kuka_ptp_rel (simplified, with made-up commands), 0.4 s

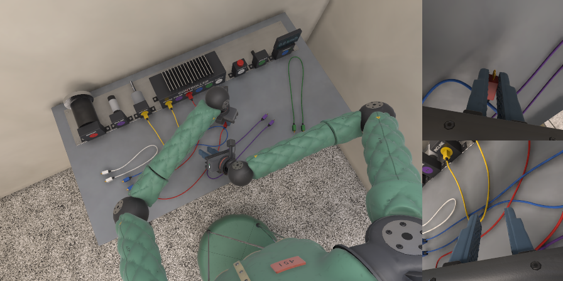R joints 41 45 -90 131 -9 -69 -68, 545 -41 101, 73 29 -61, -2 -89 -45, 31. L joints 41 9 -65 90 -126 96 16, 630 -185 55, -18 -16 -97, -76 -61 24, 12. Torso joints 863. Base. Camera 316 57 1141, 24 -13 -96, -45 -89 1

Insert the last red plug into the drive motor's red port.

R: PTP_REL {A1 -2.43, A2 -6.06, A3 4.77, A4 -7.47, A5 -3.96, A6 10.09, A7 9.14}
L: PTP_REL {A1 -5.19, A2 6.46, A3 8.65, A4 4.69, A5 4.93, A6 -2.59, A7 6.71}
L: GRIP(0.0)
